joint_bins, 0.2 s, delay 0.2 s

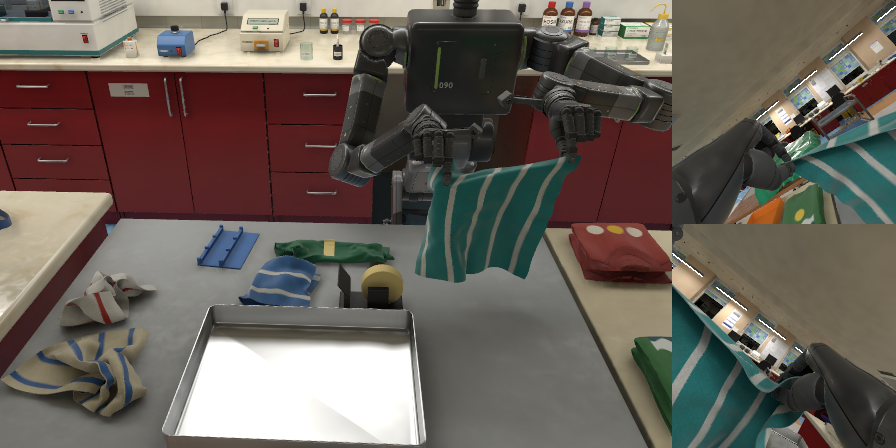R joints 39 13 -30 108 157 54 -139, 632 -110 1060, 83 0 -56, 56 0 83, 0, tips 18 38 125, 19 51 126, 6 45 63, -10 43 56, -22 42 51. L joints 79 38 -73 114 1 -74 76, 609 118 1098, 74 0 -67, -67 1 -74, 0, tips 17 -40 124, 17 -54 124, 7 -45 63, -10 -43 56, -22 -42 51. Torso joints 277. Base. Camera 1579 -262 1520, -86 -4 -51, -5 100 0

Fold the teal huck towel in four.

128 128 128 128 128 128 128 0 128 128 128 128 128 128 128 128 128 128 128 128 128 128 128 128 128 128 128 128 128 128 0 128 128 128 128 128 128 128 128 128 128 128 128 128 128 128 128 128 128 128
